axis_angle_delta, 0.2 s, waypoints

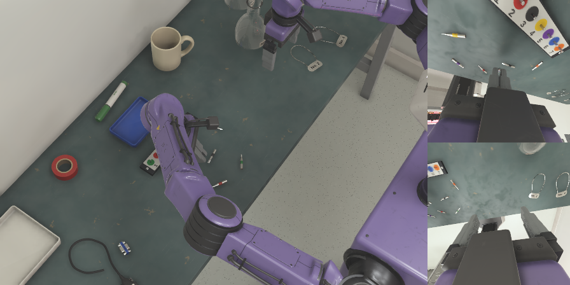R 526 -250 195, 0 0 -100, 0 -100 0, 94. L 556 38 60, -30 -26 -92, 44 -89 11, 6. Camera 67 748 1546, 28 -44 -86, -82 -57 3

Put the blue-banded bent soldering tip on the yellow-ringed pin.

right position: 0.0 0.0 0.0
left position: 2.0 -0.4 0.8; rotation: 0.31 -0.90 -0.30 19.0; gripper: 0.0
